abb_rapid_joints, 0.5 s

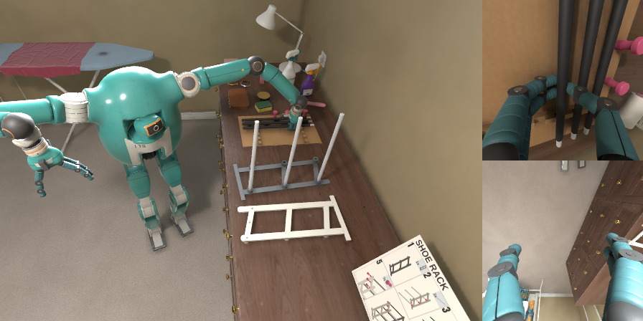R joints 110 97 -71 112 117 -94 -45, 395 -313 350, 11 13 -99, 2 99 14, 126, tips 0 -75 146, 12 74 147, -12 74 147. L joints 53 103 -102 61 -59 59 121, 150 786 29, -32 12 -94, -87 34 35, 8, tips 0 12 144, 12 -13 146, -12 -13 146. Torso joints 470. Base. Camera 1172 -114 1105, -60 35 -72, 46 89 4
T_ROB_R: MoveAbsJ [109.8,96.6,-71.0,111.8,117.4,-93.8,-44.7], vmax, fine, tool0;
T_ROB_R: g_MoveTo 126.1;
T_ROB_R: Set_thumb [0.0,-74.9,145.6];
T_ROB_R: Set_index [11.5,73.7,146.7];
T_ROB_R: Set_middle [-11.5,73.7,146.7];
T_ROB_L: MoveAbsJ [53.2,102.8,-102.0,61.2,-59.3,59.1,121.2], vmax, fine, tool0;
T_ROB_L: g_MoveTo 8.0;
T_ROB_L: Set_thumb [0.0,12.2,144.0];
T_ROB_L: Set_index [11.5,-12.9,146.2];
T_ROB_L: Set_middle [-11.5,-13.0,145.8];
Set_torso [469.9];
Set_base [0.0,0.0,0.0];

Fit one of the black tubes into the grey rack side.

T_ROB_R: Set_index [11.5,73.6,146.8];
T_ROB_R: Set_middle [-11.5,73.6,146.8];
T_ROB_L: MoveAbsJ [55.8,108.8,-99.3,64.1,-59.7,64.4,120.9], vmax, fine, tool0;
T_ROB_L: g_MoveTo 0.0;
T_ROB_L: Set_thumb [0.0,-22.8,120.0];
T_ROB_L: Set_index [11.5,19.1,127.8];
T_ROB_L: Set_middle [-11.5,17.0,128.8];
Set_base [0.1,0.0,0.0];
